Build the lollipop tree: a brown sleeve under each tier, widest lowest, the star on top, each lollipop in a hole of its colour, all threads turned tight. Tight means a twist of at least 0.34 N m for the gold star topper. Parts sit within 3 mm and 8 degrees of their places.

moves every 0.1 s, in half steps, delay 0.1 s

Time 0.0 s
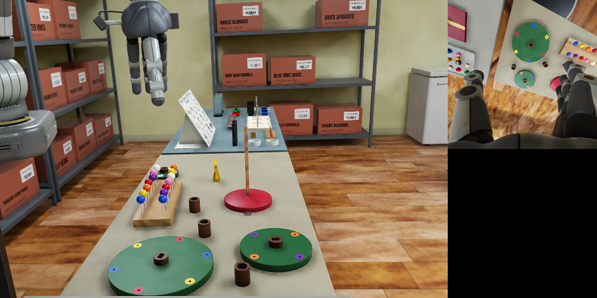C517 R463528459500600500473500596152t500408676i530590678m500590678r470590678e375431494

hold
Ri500503499r500503499
Ri500513494r500513494
Ri500520490r500520490
Ri500528482r500528482
Ri500522485r500522485
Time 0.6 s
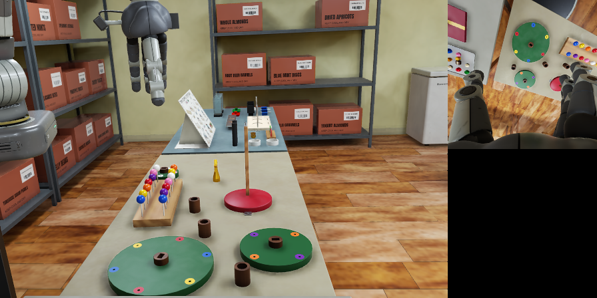C517 R463528459500600500474500596152t500408676i530605672m500590678r470605672e375431494

Ri500515489r500515489
Ri500508494r500508494
hold
hold
B500500505
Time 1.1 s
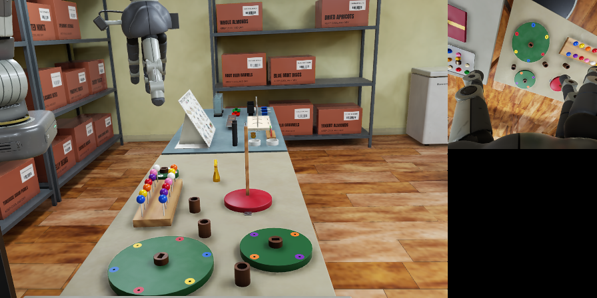C517 R463528459500600500474500596152t500407676i530624657m500590678r470624657e375431494

B500500517
B500500532
R500500503 B500500547
R501500504 B500500558
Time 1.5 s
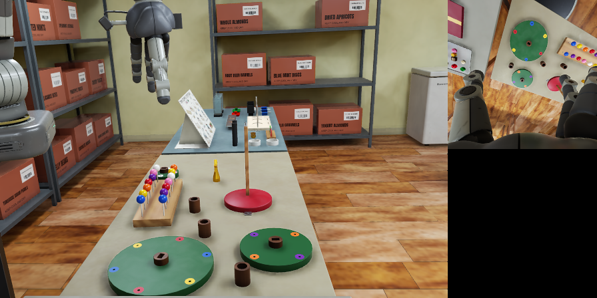C517 R465528466500600500469500595152t500407676i530625657m500590678r470625657e375431496

B500500564
B500500567
B500500566
B500500560
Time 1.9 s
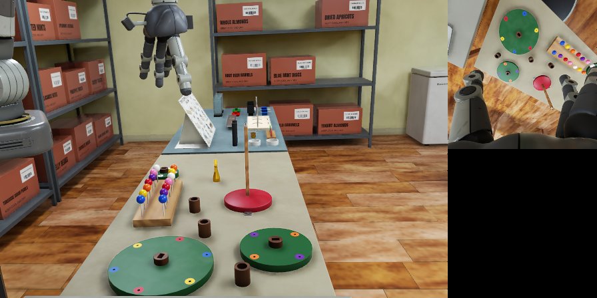C517 R469528491500600500451500587152t500407676i530625657m500590678r470625657e375431503

B500500550
B500500538
B500500523
R500500497 B500500509
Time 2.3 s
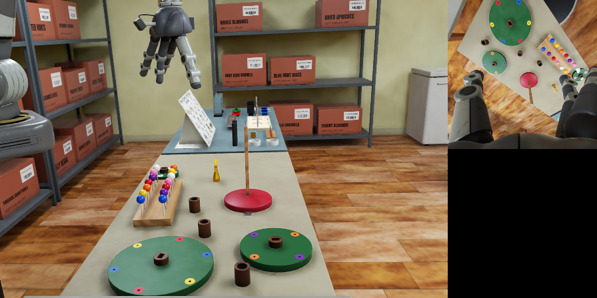C517 R469528512500600500438500578152t500407676i530625657m500590678r470625657e374431509

B502500504
R500500497 B504500505
B504500505
hold
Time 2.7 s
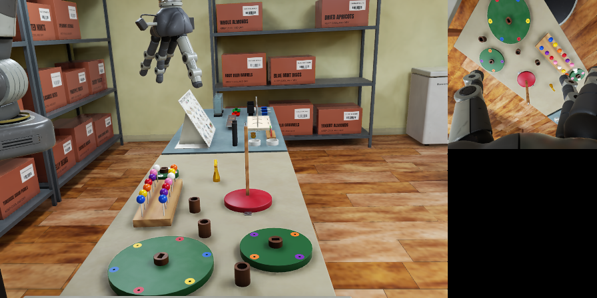C517 R469528515500600500436500577152t500407676i530625657m500590678r470625657e375431510

hold
hold
hold
hold
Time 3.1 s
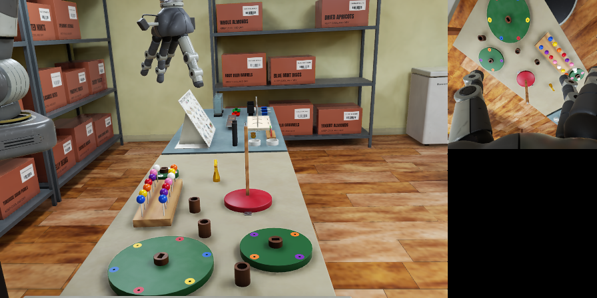C517 R470528516500600500436500576152t500407676i530625657m500590678r470625657e375431510

hold
hold
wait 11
B500500501
B500500505
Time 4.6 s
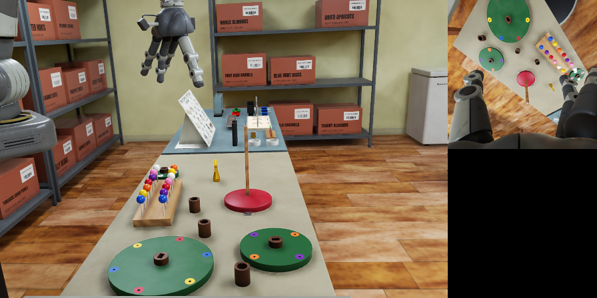C517 R470528516500600500436500577152t500407676i530625657m500590678r470625657e375431510

B500500510
B500500511
B500500507
hold
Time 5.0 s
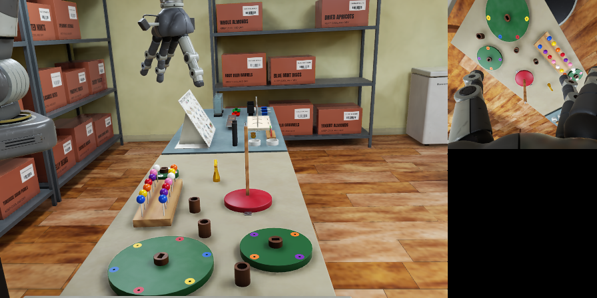C517 R469528519500600500434500575152t500407676i530625657m500590678r470625657e375431511

hold
hold
hold
hold
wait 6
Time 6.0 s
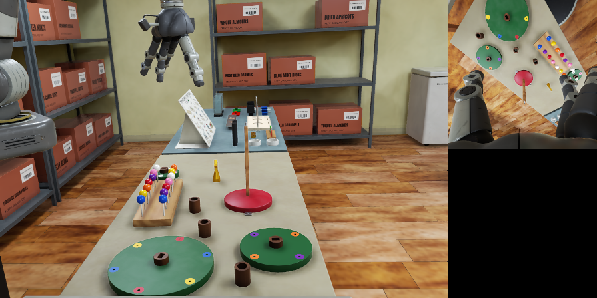C517 R469528519500600500434500575152t500407676i530625657m500590678r470625657e375431511

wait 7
B496500495
B483500482
B469501467
R494496489 B461501458
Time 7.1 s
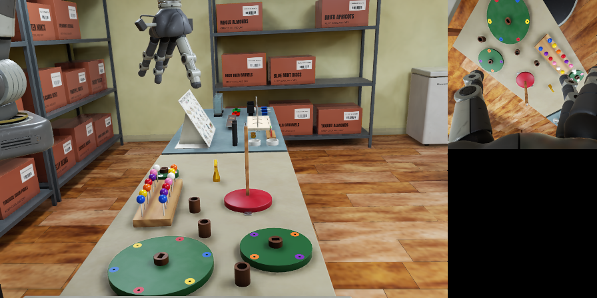C517 R467528512500600499436500577152t500407676i530625657m500590678r470625657e373431509

B462501460
B473501471
B489500488
R505502506 B499500508
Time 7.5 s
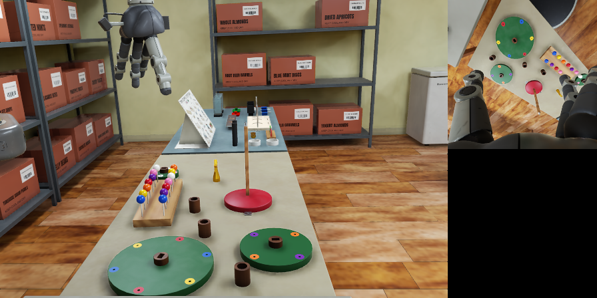C517 R455528488501600500445500583152t500407676i530625657m500590678r470625657e361431495

B501500525
R498500504 B501500539
R496498501 B500500550
R500500503 B500500559
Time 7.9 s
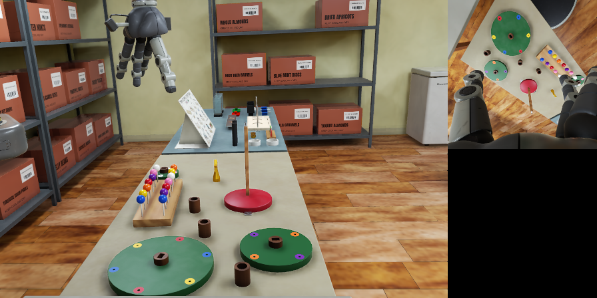C517 R455528501500600500438500578152t500407676i530625657m500590678r470625657e361431497

B500500566
B500500570
R498500501 B500500570
B500500568
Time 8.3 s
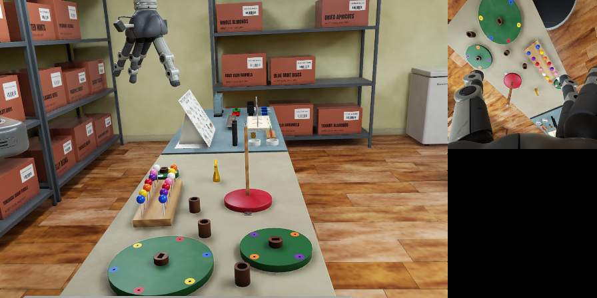C517 R450528527500600500423500564152t500407676i530625657m500590678r470625657e358431504

B500500562
B500500554
B500500542
B500500529
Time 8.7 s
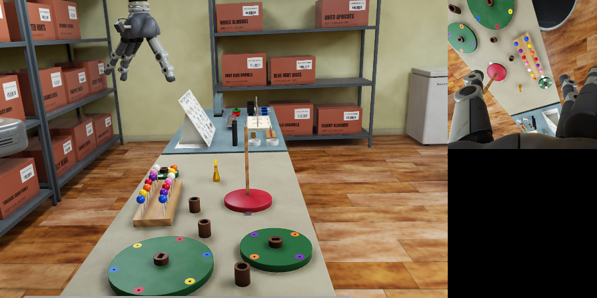C517 R441528550500600500413500549152t500407676i530625657m500590678r470625657e355431510

R503500498 B500500514
R502500496 B504500499
B516500482
B530499465
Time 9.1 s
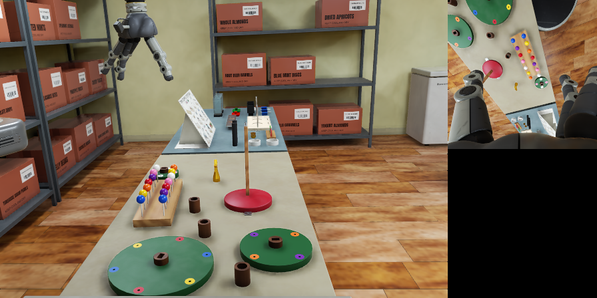C517 R439528553500600500411500546152t500407676i530625657m500590678r470625657e354431512

R506502505 B543498451
B552498443
B556497439
B555497437
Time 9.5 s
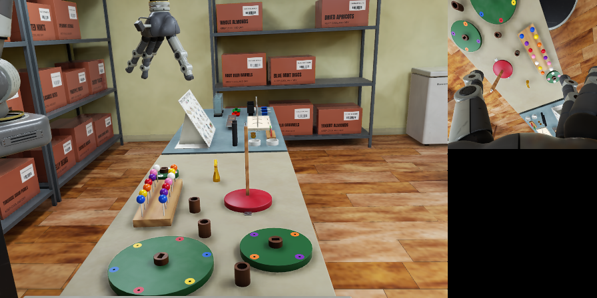C517 R459528552500600500419500559152t500407676i530625657m500590678r470625657e366431523

B551497443
B542498453
B530499467
B515499484
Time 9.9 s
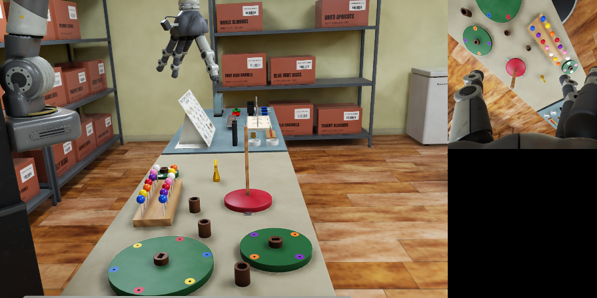C517 R479528547500600500430500572152t500407676i530625657m500590678r470625657e383431535

R494498499
R494498499
hold
hold
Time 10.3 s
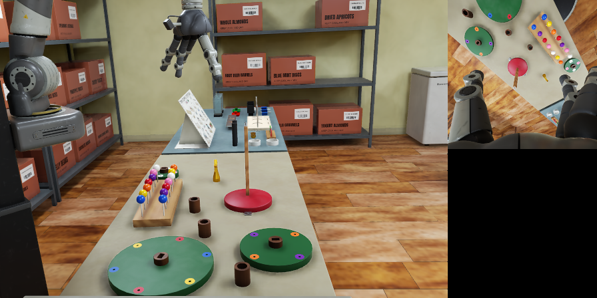C517 R480528547500600500432500573152t500407676i530625657m500590678r470625657e386431536

hold
hold
hold
hold
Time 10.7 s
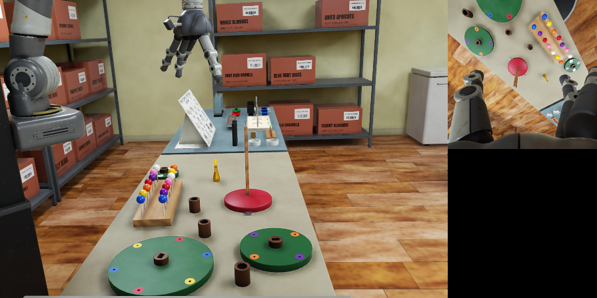C517 R480528547500600500432500573152t500407676i530625657m500590678r470625657e386431536

R499508488t500505500m500495500
R496518472500502500500t500512500m500488500
R502534453502510499500
R509552440502522496500t500510499m500490499
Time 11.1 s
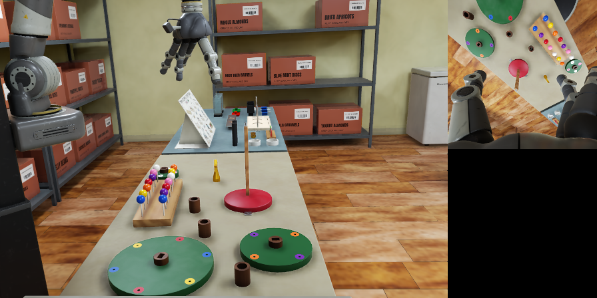C517 R480531543500600500433500574143t500415677i530625657m500582679r470625657e386431536

R513564432505542494500t500508499m500489499
R515566428507560489500t500507500m500489500
R515566428505566486500t500507500m500488500
R515568431503568485500t500507500m500487500
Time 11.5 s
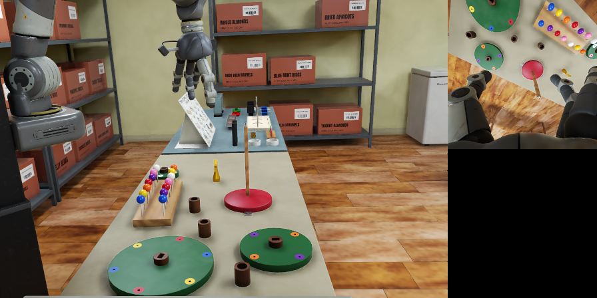C517 R483545527506600503464500593121t500425676i530625657m500569678r470625657e390432533

R517568434501568484500t500507500m500488500
R519568433499568486500t500508500m500488500
R520568434498568484500t500508499m500488500
R520570434496568485500t500509500m500488500
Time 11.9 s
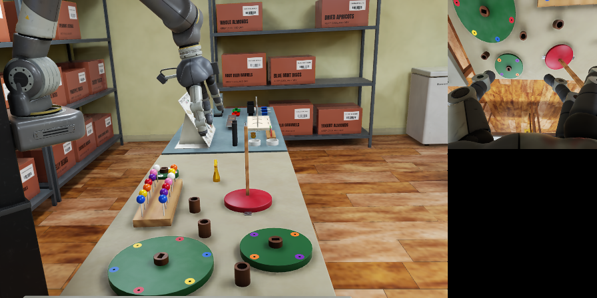C517 R488561512517599497516500599099t500432676i530625657m500554678r470625657e397434532

R519570437495568486500t500509500m500488500
R522570437492566486500t500510500m500495500
R522570437490566487500t500510500m500495500
R523570439489568489500t500510500m500496500
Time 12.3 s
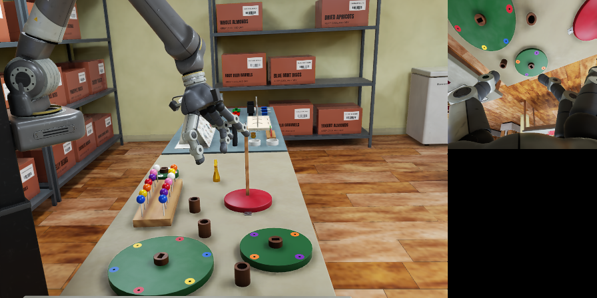C517 R492577497521596483563500578078t500442676i530625657m500543678r470625657e410440534

R525570440487568490500t500510500
R526570439487566493500t500511500m500498500
R528572438485566494500t500503499i500499501m500494499r500499501e593596552
R529572440484568495500t500512498i500496503m500479495r500496503e588604533
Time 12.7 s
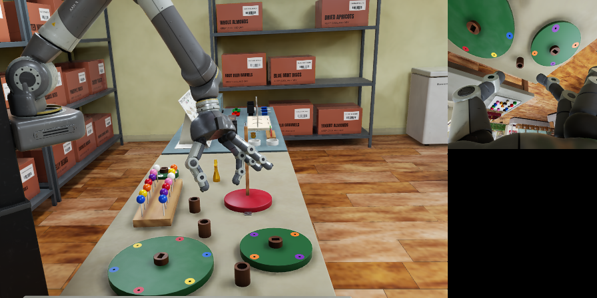C517 R497592483513593466594500535063t500453676i530625657m500540678r470625657e429454544

R529574440483568498500t500501500i500499500m500499500r500499500e583610509
R529574440484566499500t500513499i500498502m500489498r500498502e577614486
R528572441486564501500t500500501i500503498m500512503r500503498e567614466
R527570444486560501500e557616446
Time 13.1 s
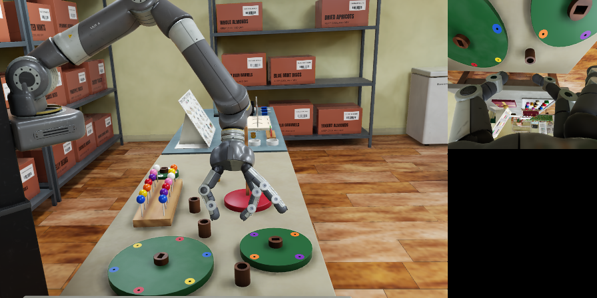C517 R503609469491588454599501483045t500461675i530623658m500529676r470623658e448478546

R524564449488554501500e546618445
R520558457491548502500e535618447
R516550468492540503500i500501499r500501499
R510536480494526502500
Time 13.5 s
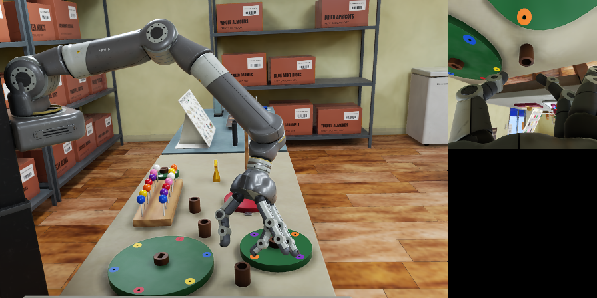C517 R507623458469584455583501444057t500459676i530624658m500539679r470624658e459505534

R505522491497514500500
R502508496499506498500
hold
Ri500502498r500502498
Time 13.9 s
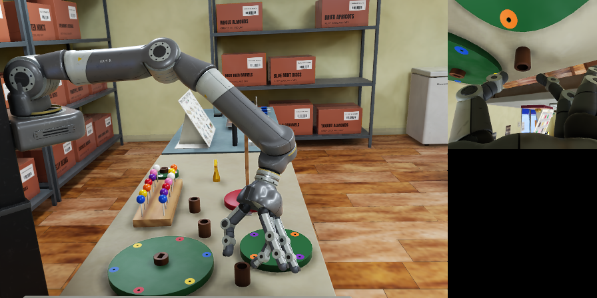C517 R508627456464583457577500436057t500459676i530623658m500539679r470623658e460518528

R501498502
hold
hold
R498508501t500504500i500502498m500496500r500502498
R498518501t500505500m500494500
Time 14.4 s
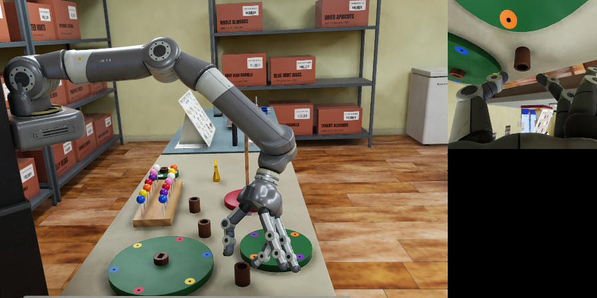C517 R508627456464583457577500436057t500459676i530623659m500539679r470623659e460517528

R498532501501500502500t500505500
R500538500t500505500m500494500
R500532500502500499500t500505500m500494500
R500520500t500506500m500494500
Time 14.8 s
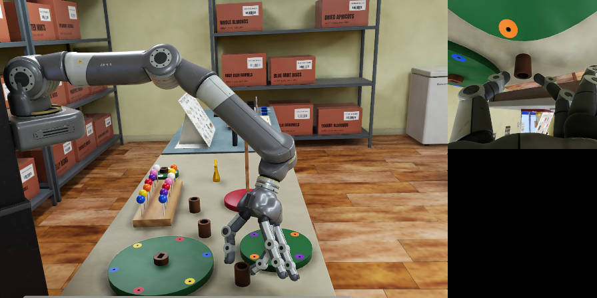C517 R508633456464583457577501436047t500463676i530622659m500533679r470622659e460523527

R500510500t500506500m500494500
Rt500505500m500494500
Rt500505500m500494500
Rt500503499m500495498
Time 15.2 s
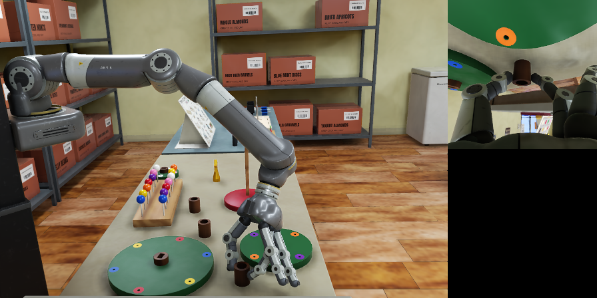C517 R508636456464583458577500436035t500469676i530622659m500527679r470622659e460525526

Rt500508497i500499500m500487495r500499500
Rt500513496i500496504m500479492r500496504
Rt500515495i500493506m500478491r500493506
Ri500493505m500477492r500493505
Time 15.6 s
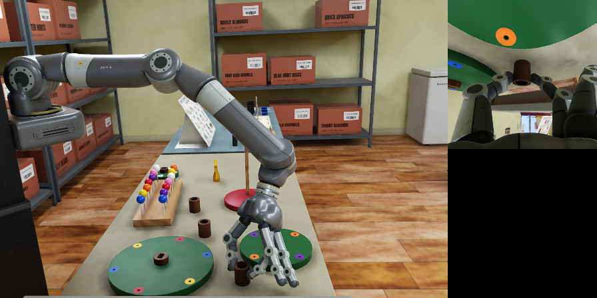C517 R508636456464583458577500436031t500471676i530619662m500525678r470619662e460525526

R498498501i500493505r500493505
R496488508i500493505r500493505
R492476516500502500500i500492505r500492505
R487458535500512500500
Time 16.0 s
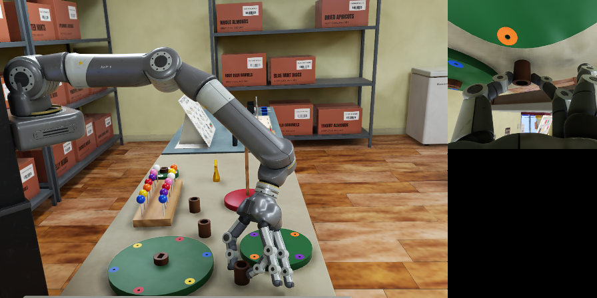C517 R508635457465583458577500436030t500471675i530611668m500525678r470611668e460523527

R482444555500526500500
R482432572498540501500i500496502r500496502
R481428580500550503500i500496502r500496502
R486426587501552502500
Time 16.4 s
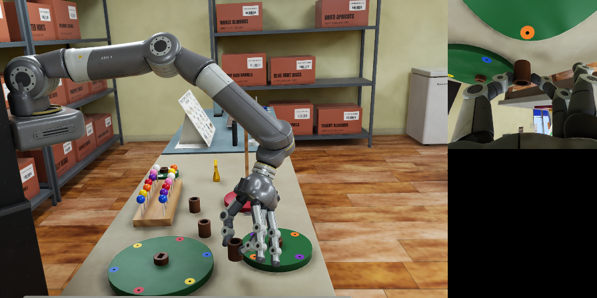C517 R504623468458583464564499423030t500471675i530604672m500525678r470604672e460513533

R489426587501554502500i500496502r500496502
R492428587501554502500
R496428586501554502500i500496502r500496502
R500428588501554502500
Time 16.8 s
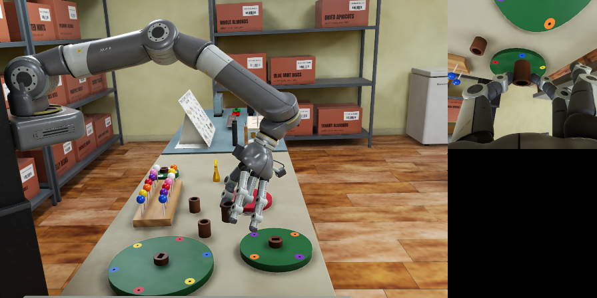C517 R501607488448584484529499404030t500471675i530600674m500525678r470600674e458505538

R503430589502554503500
R506432589502554503500
R510430591501554502500
R511432593501552502500
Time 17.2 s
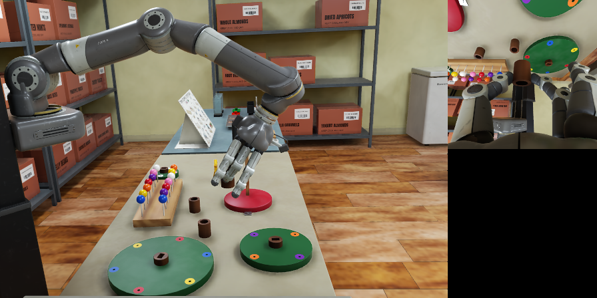C517 R502592508445584506489500401030t500471675i530597676m500525678r470597676e456497541

R513434591501552502500
R519436589501554502500
R523436591501554502500
R524438593501552502500
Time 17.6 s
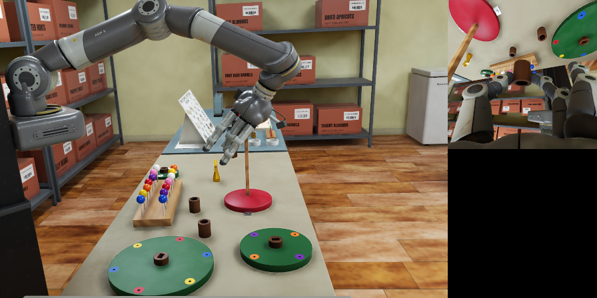C517 R505577528452583527450499413030t500471675i530597676m500525678r470597676e452488546

R525440594503552500500
R529444594503552500500
R531448592502552499500
R529460589500548500500e472486565
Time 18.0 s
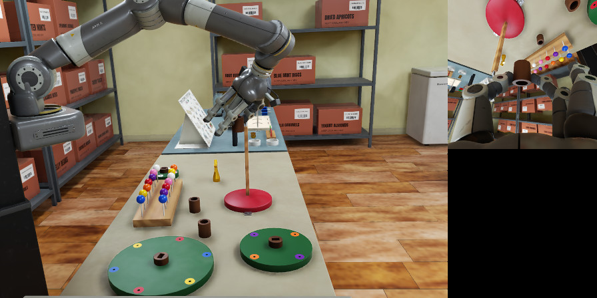C517 R511563550466583544420500440030t500471675i530597676m500525678r470597676e447480556

R524470580500538500500e477496561
R517484558502522499500
R510494535
R502500516
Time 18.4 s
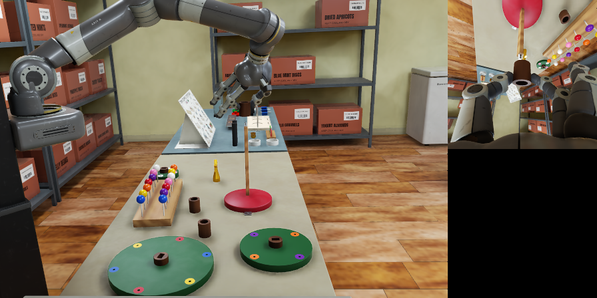C517 R517557567480583552406500465030t500471675i530597676m500525678r470597676e442478568

hold
hold
hold
hold
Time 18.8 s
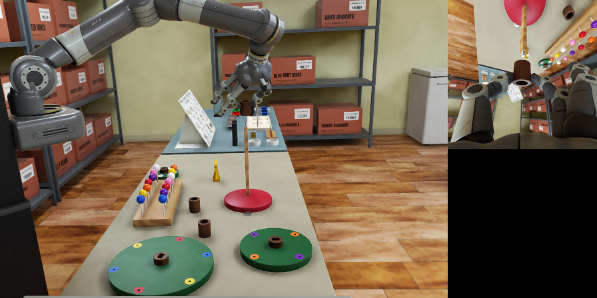C517 R517557569481583552406500465030t500471675i530597676m500525678r470597676e441478569

hold
hold
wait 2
R500512500498500501500
R498524501
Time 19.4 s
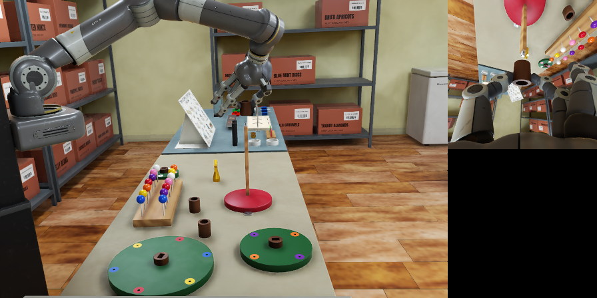C517 R517557569481583552406500465030t500471675i530597676m500525678r470597676e441478569

R500532503
R500532500
R500528500
R500528500
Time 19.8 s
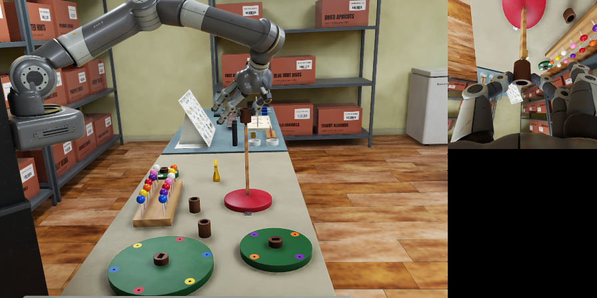C517 R517564569480583552406499465030t500471675i530597676m500525678r470597676e443481570

R500528500
R500532500
R499550498
R500568500
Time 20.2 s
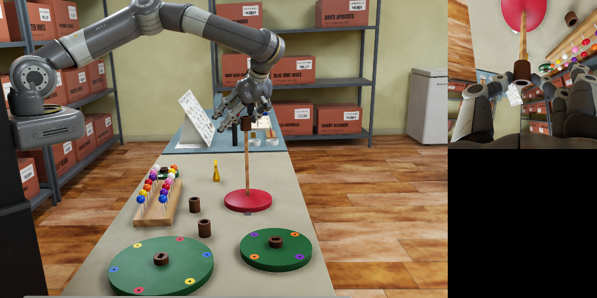C517 R517571569480583552406499465030t500471675i530597676m500525678r470597676e444485571

R500582500
R500590500
R499594498e516560511
R499592498
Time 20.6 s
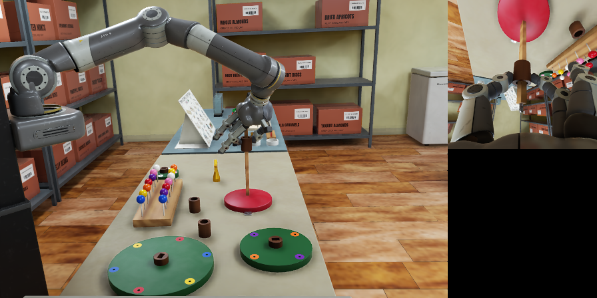C517 R517590569480583552406499465030t500471675i530597676m500525678r470597676e448494572

R498592501
R500592500
R500594500
R500590500
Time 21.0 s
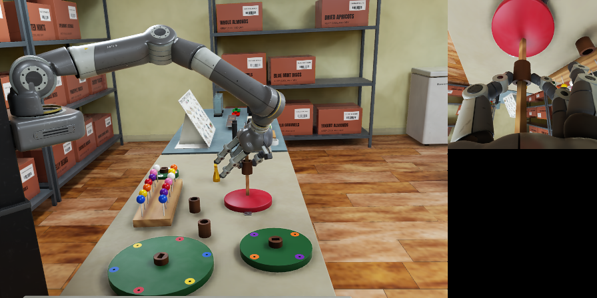C517 R517611569480583552406499465030t500471675i530597676m500525678r470597676e451508572

R499576498
R498558501
R498536501
R500520500
